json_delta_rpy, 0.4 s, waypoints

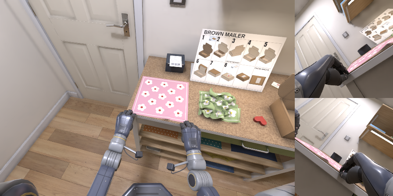R 418 -172 807, 82 2 -57, 57 2 82, 0, tips 15 42 124, 21 53 126, 4 51 126, -12 48 122, -28 49 109. L 477 72 806, 79 -19 -58, -56 14 -82, 0, tips 15 -42 124, 22 -51 126, 4 -50 125, -12 -51 122, -28 -53 109. Base. Head 0 51. Camera 107 0 1413, 63 0 -78, 0 -100 0

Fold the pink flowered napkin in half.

{"right": {"position": {"x": 3.4, "y": -1.7, "z": 14.2}, "rotation": {"roll": 0.0, "pitch": 12.6, "yaw": 0.0}, "grip": 0.06, "thumb": {"thumb_x": 0.1, "thumb_y": -5.3, "thumb_z": 0.1}, "index": {"index_x": 0.0, "index_y": 4.0, "index_z": -0.1}, "middle": {"middle_x": 0.0, "middle_y": 6.0, "middle_z": -0.4}, "ring": {"ring_x": 0.1, "ring_y": 9.4, "ring_z": -0.7}, "little": {"little_x": 0.1, "little_y": 10.1, "little_z": -0.1}}, "left": {"position": {"x": 2.9, "y": -0.5, "z": 16.2}, "rotation": {"roll": 3.0, "pitch": 12.0, "yaw": 0.3}, "grip": 0.05, "thumb": {"thumb_x": 0.1, "thumb_y": 3.5, "thumb_z": 0.0}, "index": {"index_x": -0.5, "index_y": -4.3, "index_z": -1.0}, "middle": {"middle_x": 0.0, "middle_y": -5.3, "middle_z": 0.0}, "ring": {"ring_x": 0.0, "ring_y": -5.9, "ring_z": -0.1}, "little": {"little_x": 0.0, "little_y": -6.1, "little_z": 0.0}}, "base": {"forward": 0.1, "left": 0.0, "turn_left": 0.0}, "head": {"pan": 0.0, "tilt": -0.2}}
